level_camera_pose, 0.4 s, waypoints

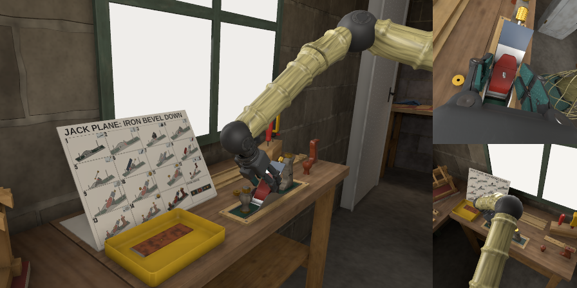R 165 354 918, 46 70 54, 76 0 -65, 56. Base. Camera 426, 1 26 97, 100 -3 0
R541589480546570554576500435056 B500500500

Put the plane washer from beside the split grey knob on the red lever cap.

R538584476546570554576500435056
